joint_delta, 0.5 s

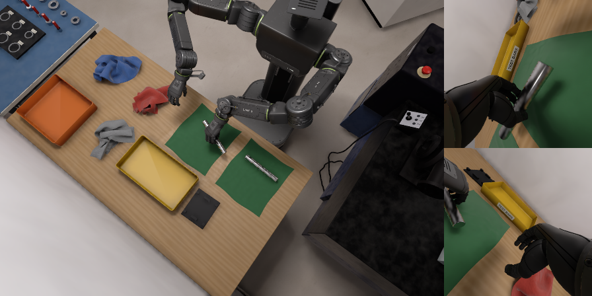R joints 119 72 -117 121 -112 62 -124, 502 -290 961, 0 0 -100, 100 -1 0, 39, tips 13 13 105, 18 65 106, 3 66 105, -10 66 102, -23 68 92. L joints 103 1 -115 88 61 -64 68, 551 -81 883, 13 28 -95, -90 45 1, 17, tips 11 -23 104, 22 -51 105, 4 -54 105, -11 -52 103, -23 -50 92. Torso joints 649. Base. Camera 874 176 2095, -24 -16 -96, -55 84 0

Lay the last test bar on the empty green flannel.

R507579492498509491415501t500500500i500500500m500500500r500501500l500500500 L412392580406461329587485t505464482i494518492m500511495r501507497l500500500 T499 B500500500
